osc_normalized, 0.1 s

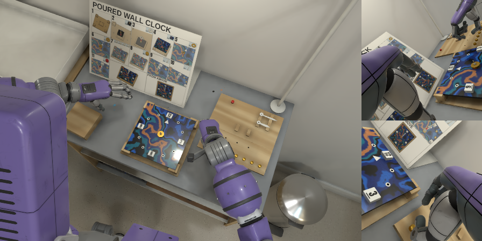R 505 -225 56, 6 3 -100, 93 37 6, 11, tips 17 28 106, 18 65 108, 6 43 74, -10 40 66. L 511 99 139, 22 -31 -93, -53 76 -38, 96, tips 15 9 124, 21 -102 125, 4 -102 125, -12 -103 122. Base. Camera 152 -238 1033, 37 11 -92, 28 -96 0

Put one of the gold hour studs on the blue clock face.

[0.001, -0.013, -0.055, 0.005, -0.015, 0.017, 0.76, 0.000, 0.000, 0.000, 0.000, 0.000, 0.000, 0.000, 0.000, 0.000, 0.000, 0.000, 0.000, 0.000, 0.000, 0.000, 0.000, 0.000, 0.000, -1.00, 0.000, 0.000, 0.000, 0.000, 0.000, 0.000, 0.000, 0.000, 0.000, 0.000, 0.000, 0.000, 0.000, 0.000, 0.000]
